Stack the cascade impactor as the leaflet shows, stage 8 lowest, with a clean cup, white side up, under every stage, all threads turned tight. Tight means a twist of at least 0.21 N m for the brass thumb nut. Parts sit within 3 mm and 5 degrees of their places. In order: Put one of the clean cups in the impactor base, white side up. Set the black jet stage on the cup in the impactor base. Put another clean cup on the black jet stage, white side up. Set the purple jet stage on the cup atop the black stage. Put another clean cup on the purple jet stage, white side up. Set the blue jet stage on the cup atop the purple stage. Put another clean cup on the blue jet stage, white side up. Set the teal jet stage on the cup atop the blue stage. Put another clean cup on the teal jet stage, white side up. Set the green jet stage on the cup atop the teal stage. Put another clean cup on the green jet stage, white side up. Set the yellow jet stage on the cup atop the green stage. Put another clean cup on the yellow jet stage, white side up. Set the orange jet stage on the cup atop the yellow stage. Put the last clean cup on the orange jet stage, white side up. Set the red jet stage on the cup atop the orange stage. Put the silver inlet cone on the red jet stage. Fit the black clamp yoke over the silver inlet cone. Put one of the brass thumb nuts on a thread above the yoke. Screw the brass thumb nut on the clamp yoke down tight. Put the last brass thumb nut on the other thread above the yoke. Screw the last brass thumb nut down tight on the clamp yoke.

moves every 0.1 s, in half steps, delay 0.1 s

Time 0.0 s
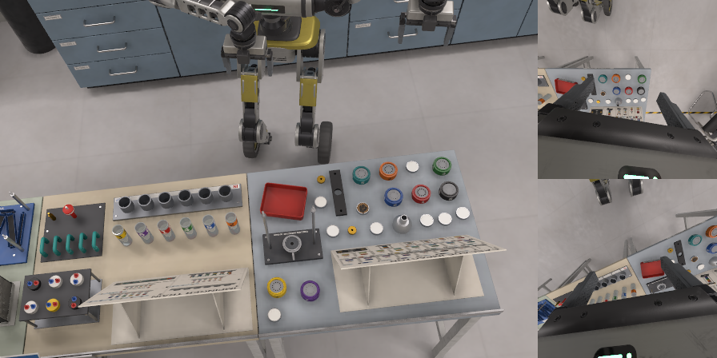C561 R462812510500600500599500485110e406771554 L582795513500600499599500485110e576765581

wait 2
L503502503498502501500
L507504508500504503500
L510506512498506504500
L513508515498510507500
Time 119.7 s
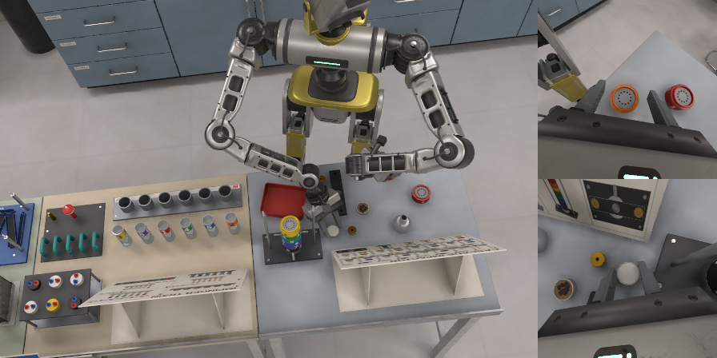C561 R519903421532582453417500444039e438830469 L568893475559571540556500417074e596817438

R483460504500504500500
R468448509500508500500
R451436516500514500500
R435430522500518500500
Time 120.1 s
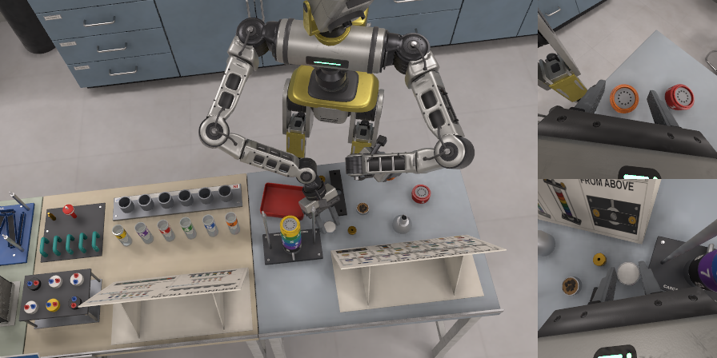C561 R514893423530582451414500448039e430823470 L568893475559571540556500417074e596817438

R424432525500520500500e434458530
R421434528500522500500e435456535
R427430531500524500500e443458535
R437424531500526500500
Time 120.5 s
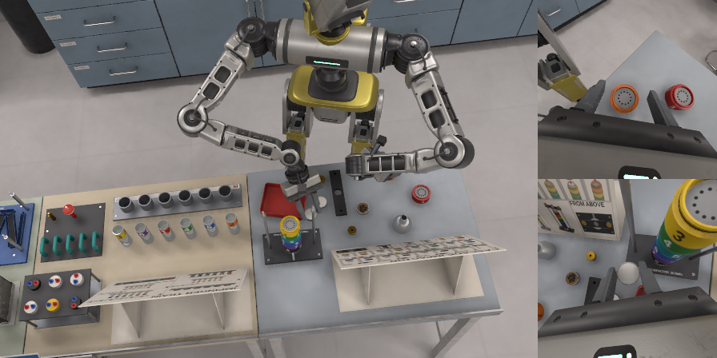C561 R498878428522582447408500462039e417815477 L568893475559571540556500417074e596818438

R455416518501532502500
R470416499501534502500
R475432474501530502500
R472454455500524500500e505468490
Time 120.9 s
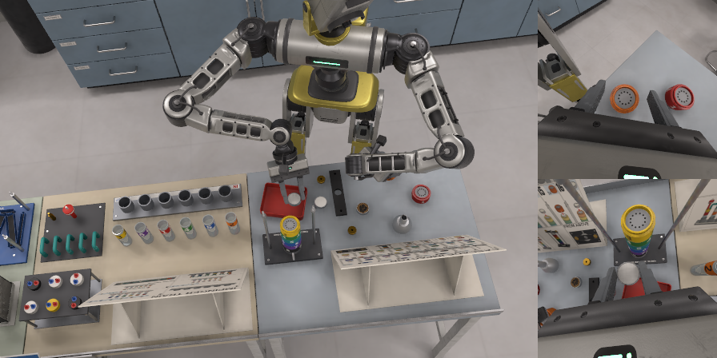C561 R489861431510582443401500483039e414807478 L568893475559571540556500417074e596817438

R475474456500516500500
R483486465
R492494481
hold
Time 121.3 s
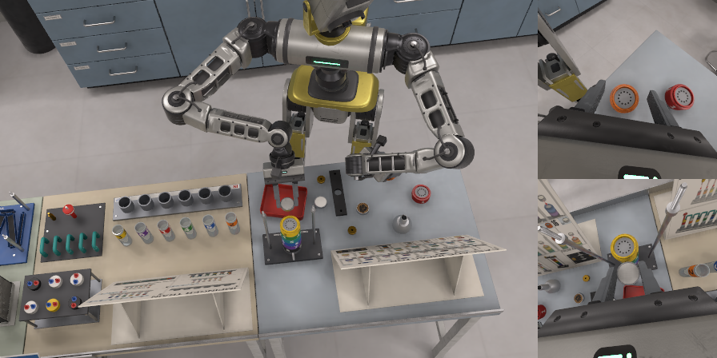C561 R484856422504582443400500493039e414804478 L568893475559571540556500417074e596817438

R499500498
hold
R500502497 L500502500
R502500487 L500506500
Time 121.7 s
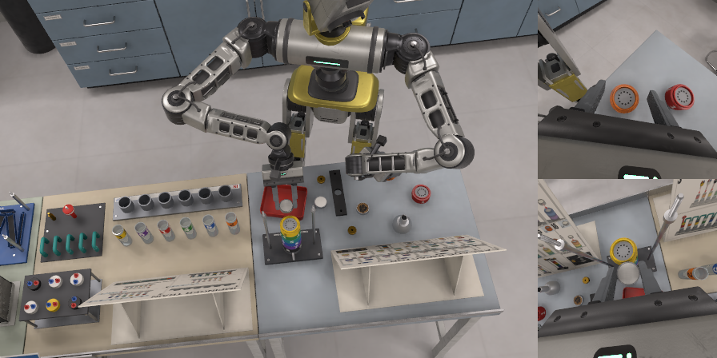C561 R484856422504582443400500493039e414804478 L568893475559571540556500417074e596817438

R505500472 L499510498
R507500459 L499516498
R506502455 L499520498
R505504459 L500522500
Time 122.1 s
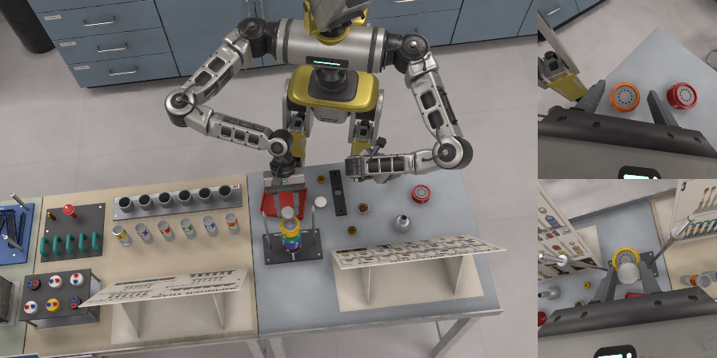C561 R485856414504582443400500493039e417805475 L568897475559571540556500417074e595819439

R504506470 L500522500
R501510483 L500522500
R502514493 L500518500
R500514497 L500512500
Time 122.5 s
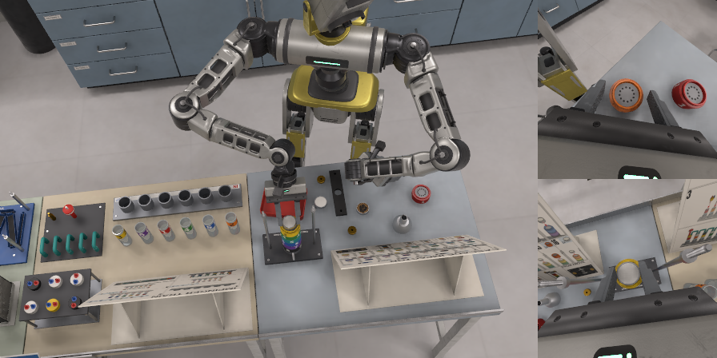C561 R486858410504582443400500493039e419806473 L568901475559571540556500417074e594822439

R500510500500502500513 L500508500498500501460
R500506500 L500504500498500501460
L500502500500500500460
L500502500500500500490
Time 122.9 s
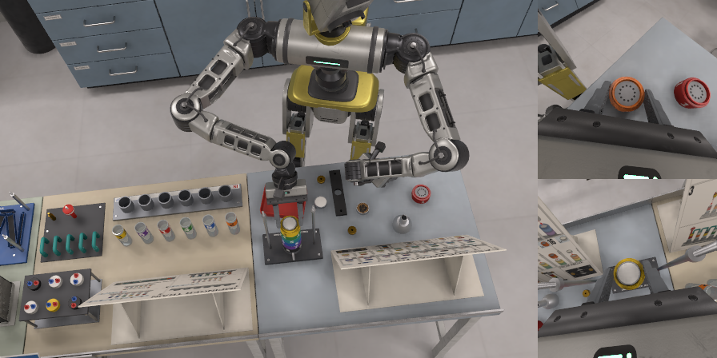C561 R486860410504582443400500494052e420807473 L568902475559571539556500417057e593822439

R500498500 L500500500500500500490
R500488503 L499490498500500500490e496488495
R497476508 L495476497500504500500
R487464519503502500500 L482464489500514500500
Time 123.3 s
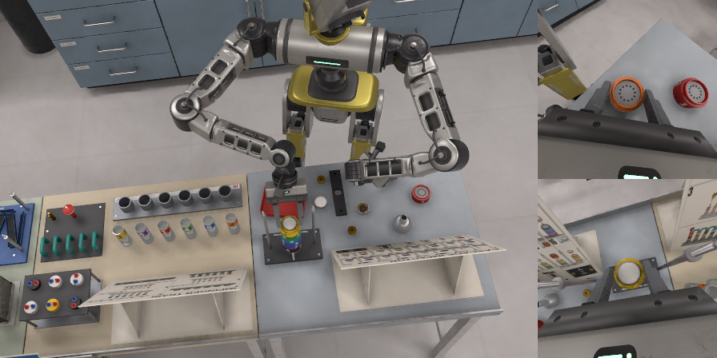C561 R486857410504582443400500494052e419805474 L567900474559571539555500416057e593820438

R475458535508506501500 L467460480500526500500
R455468549514510501500e468470527 L452462472499540498500
R439484558520514499504e457474539 L442468466499548498500
R421494549523514499500 L435474461502552499500
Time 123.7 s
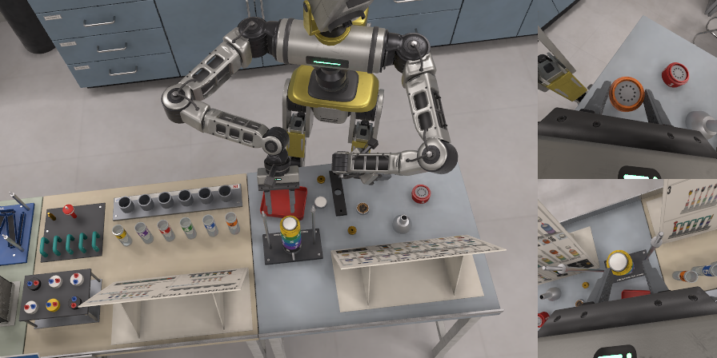C561 R477851420500587451400500500054e412800479 L558892469567571521531499405057e580817435

R414496535523514499500 L434478459502552499500
R409500526523514499500 L432478461500552500500
R408502521523514499500 L432476461498552501500e413466506
R406500520521514497500 L431472459500552500500e413448509
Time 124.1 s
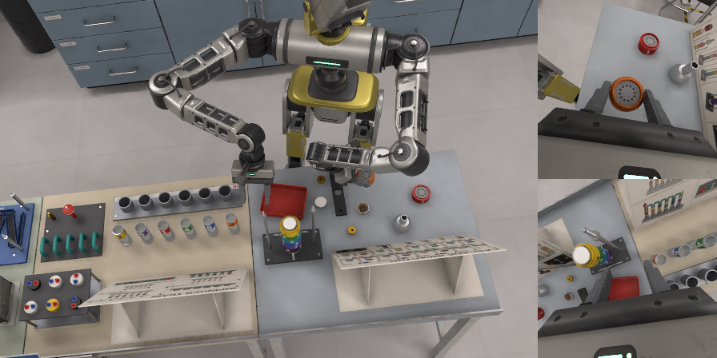C561 R457851426496594466401500511056e404799490 L544887460571571494492500400057e561813435

R408498519519514497500 L428466456500552500500e424448513
R414494513517512498500 L425460456500552500500
R423492508516510497500 L425456456498554501500
R440492504513508497500 L425452456500554500500
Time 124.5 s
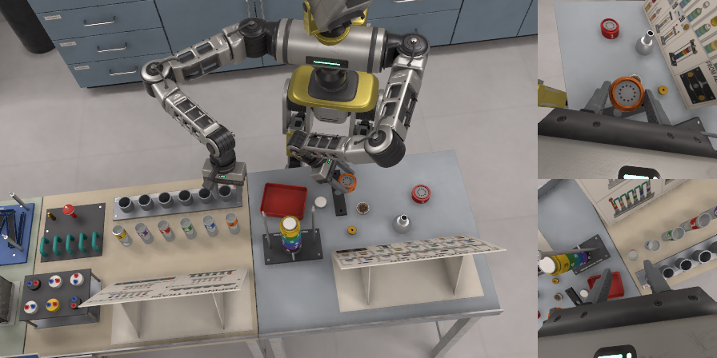C561 R439849429496598479402500520056e399798499 L528879450563570468454500411057e547803438

R459494501509506498500 L424452457500552500500
R482496500 L425452456500552500500
R494498500501500502500 L425454456500552500500
L425456456500552500500
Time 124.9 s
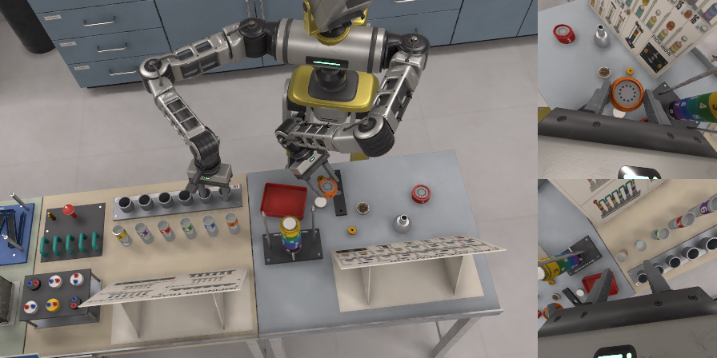C561 R433849429496598483402500522056e398798500 L512869441546571446424500435057e541794441

L425458456500552500500
L424456457501554502500
L424456457498552501500
L432460461498546501500
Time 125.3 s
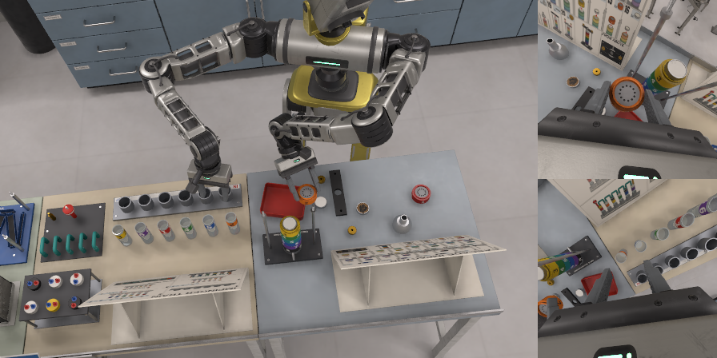C561 R433849429496598483402500522056e398798500 L495859431522571433405500469057e541785442

L442466466500540500500
L455474472500530500500
L470482484500520500500
L485490492
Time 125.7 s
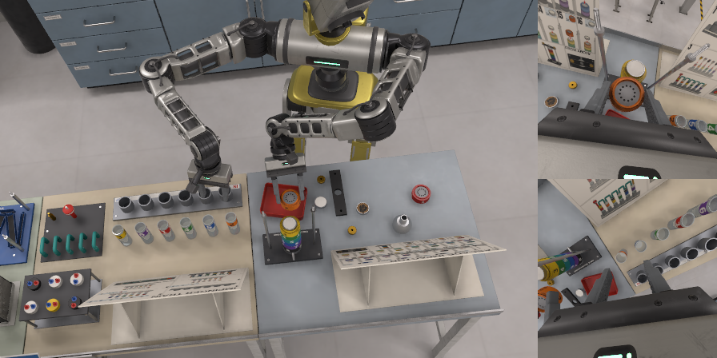C561 R433849429496598483402500522056e398798500 L486854425506570429400501492057e542781443

hold
L500500500
hold
L500500497
L501500483
L501500467501502502500
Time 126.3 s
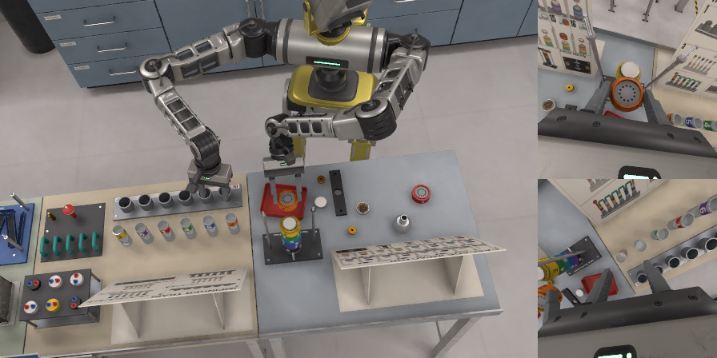C561 R433849429496598483402500522056e398798500 L485853424506570429400500493057e543781442

L502500453
L503500448
L502502451
L501506462
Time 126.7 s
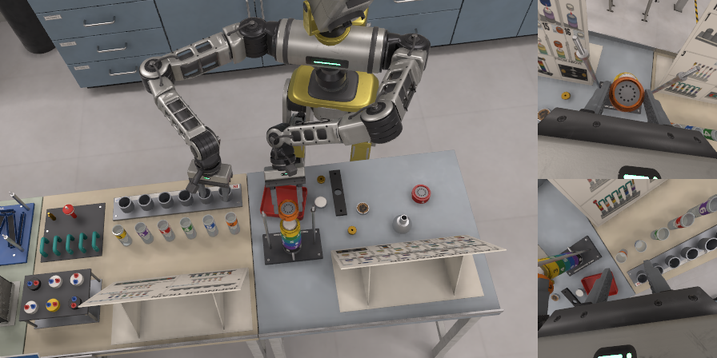C561 R433849429496598483402500522056e398798500 L485853414505571430400500493057e547782440

L502510477
L501516489
L499518496
L499516498
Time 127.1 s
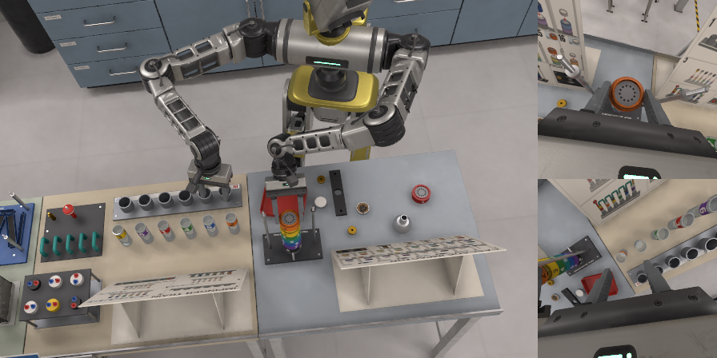C561 R433849429496598483402500522056e398798500 L486856410504571430400500493057e547785440

L500512500
L501510502500500500513
hold
hold
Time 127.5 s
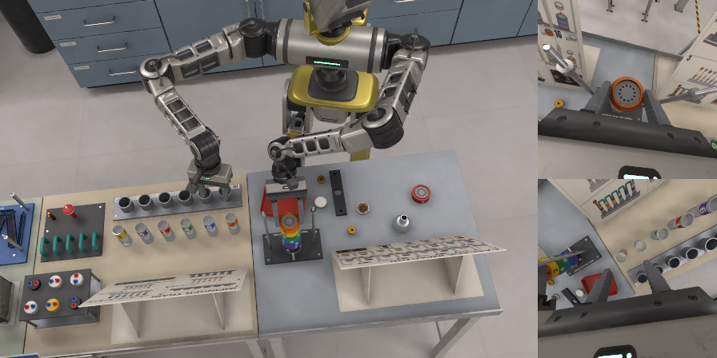C561 R433849429496598483402500522056e398798500 L486859410505571430400500493070e547786440

hold
R501502502 L500498500
R510506502 L501488504
R520514504500496500500 L503478510500496500500
R532520507497488500500 L511472528500490500500
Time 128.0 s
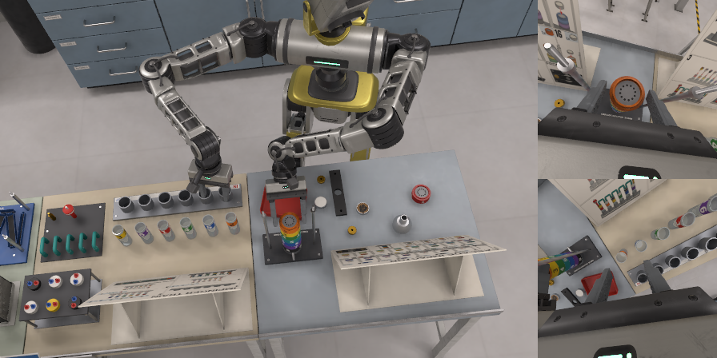C561 R435849429496598483402500522056e398798499 L486857410505571430400500493070e547785440

R542524509496480501500 L519474550503482500500
R546526511496472501500 L533486575503472500500
R549528511493466501500 L547502592504462499504e481500508
R548528509492464499500 L557518594506458500500e480510507
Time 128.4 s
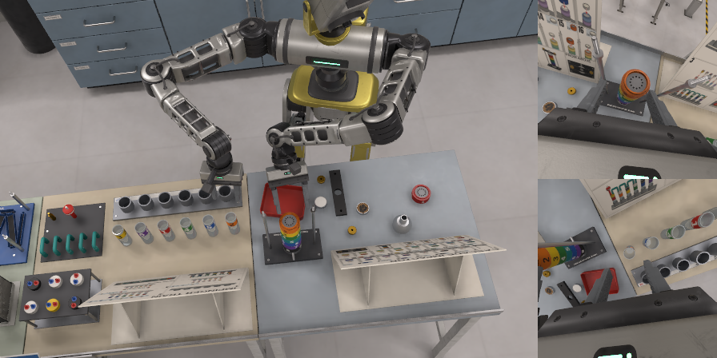C561 R444855431499598479400500505056e399801498 L491853423516572432403499477071e545783441

R548526509493464498500 L564526587506456500500
R550526510494464500500 L575532578507456502500e494514500
R554528511494462500500 L584536570505456503500e507500496
R566534515493462498500e510512484 L592538558505456503500e518512490
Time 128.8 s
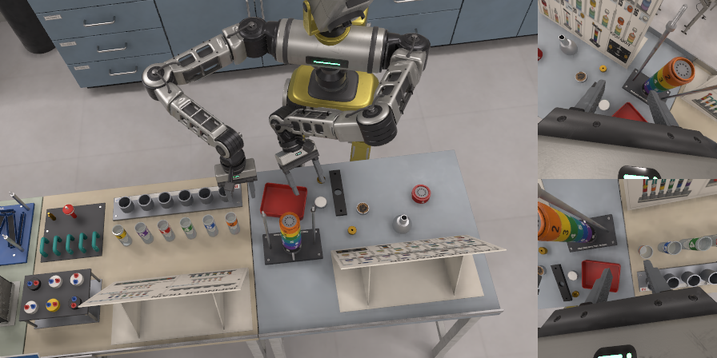C561 R454861433505597475402500478056e400803497 L505858441534575443415499448074e544785441

R575540517493464498500e513514475 L598540550505456503500e534518481
R585544516495464497500 L602540542505456503500e537502484
R591550520493464495500 L604540535505456503500e541500486
R591552520493464495500 L604538529504456502500
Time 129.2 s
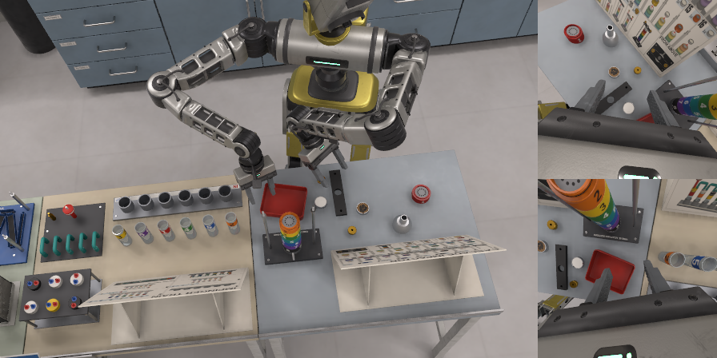C561 R471869437514595473412500452056e404808490 L526867451547578459435499424074e551786438

R589554521493464495500 L604538526504456502500
R588556519495464494500 L602538523503456500500e583536477
R585558519495464494500 L599536517501458502500
R581560520495464494500 L597538512501458502500
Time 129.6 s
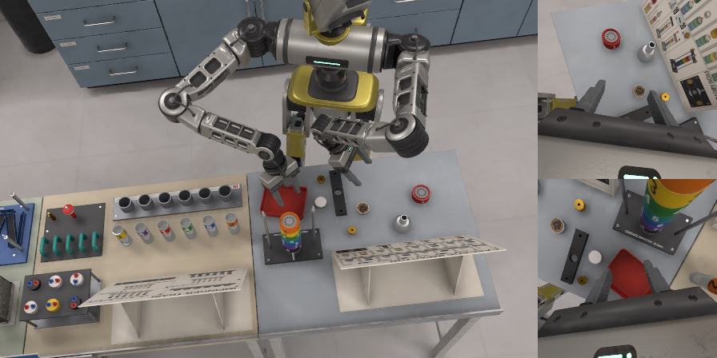C561 R490881442525593474428500430056e412817482 L548875457557579477463500407074e568792433

R578558520495464494500 L593538507501458502500
R571556518495468494500e542534475 L591538501501458502500e616534506
R560550514496472495500e521516485 L590538494501458502500e633546520
R543538510497478497500e529522485 L590540488500456503500e642552539
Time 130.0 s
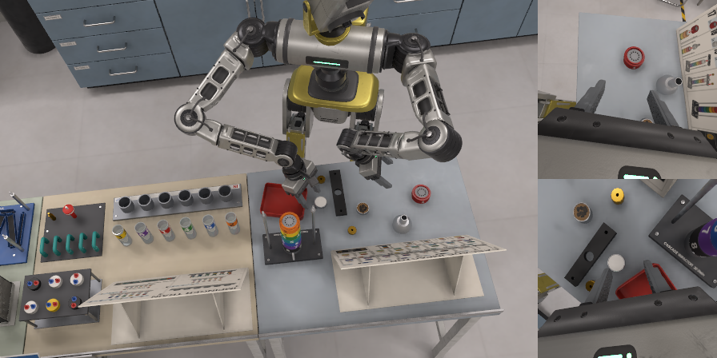C561 R506894446535591479448500415056e421824477 L568883458559580496493500400074e593799435

R529526506499486498500 L585540482500458503500e632548553
R515514505 L575538480500464503500e607534554
R504502502 L564532479498470501500e581522549
L545524482498476501500e553516537
